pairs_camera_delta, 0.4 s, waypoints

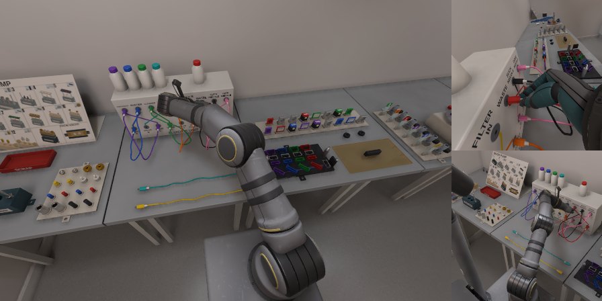R -94 -189 790, -9 -23 97, 99 12 12, 0, tips 7 33 105, 15 45 106, 6 37 54. Base. Head -10 51. Camera 675, 0 -63 -77

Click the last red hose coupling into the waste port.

position x=-6 y=-10 z=+10 rotation rx=+0.2 ry=-0.3 rz=-0.2 thumb thumb_x=+6 thumb_y=+9 thumb_z=-2 index index_x=+1 index_y=-11 index_z=-4 middle middle_x=+0 middle_y=+0 middle_z=+1 | base forward=+0 left=+0 turn_left=+0.0
